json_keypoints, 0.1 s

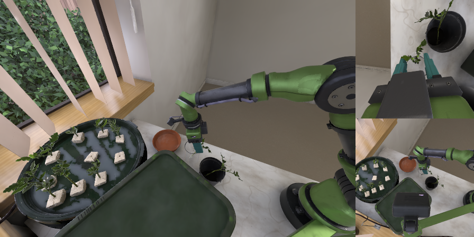R 328 274 813, -14 -25 -96, -88 48 0, 47. Camera 58 471 1253, 69 -26 -67, -35 -94 0
{"arm": {"points": [344.4, 304.3, 927.6, 357.0, 257.6, 812.8, 298.1, 289.8, 812.9]}}

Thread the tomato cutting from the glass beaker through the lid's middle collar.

{"arm": {"points": [344.4, 304.3, 927.8, 355.7, 258.4, 812.9, 299.5, 289.1, 813.0]}}
